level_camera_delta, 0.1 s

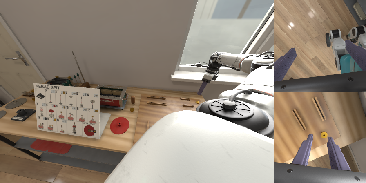R 483 432 553, -1 100 -1, 68 1 73, 38. L -312 195 -198, 0 100 0, 61 0 79, 128. Base. Head -52 38. Camera 560, 0 61 79, 100 0 0

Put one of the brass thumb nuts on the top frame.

R522527502501491499500 L500500500500500500500
